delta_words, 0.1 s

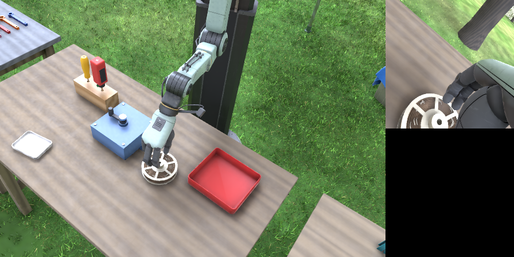R -42 937 716, 0 100 1, -54 1 -84, 44, tips 20 24 148, 31 88 150, 9 88 150, -14 48 79. Camera 1021, 6 74 67, 100 -7 0

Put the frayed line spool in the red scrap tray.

R left 1 down 3 tipaway 0t500500500i499500500m499500500r500500500
